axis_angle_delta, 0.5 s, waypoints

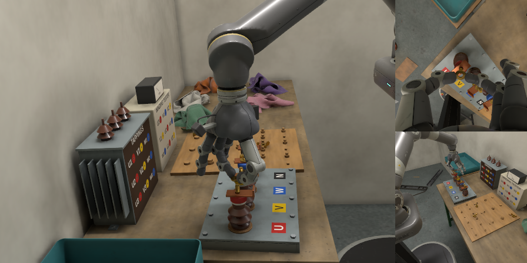R 592 459 157, 2 2 -100, 64 -77 0, 16, tips 0 -22 158, 30 95 176, 0 18 160, -30 98 175. Camera 546 1253 573, 14 -93 -35, -99 -11 -10

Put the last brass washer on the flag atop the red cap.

position: -0.1 -0.1 -0.4; rotation: -0.81 0.58 0.01 1.4; gripper: 0.2; thumb: 0.0 0.5 -0.2; index: 0.0 0.0 0.0; middle: 0.0 -0.8 -0.4; ring: 0.0 0.0 0.0
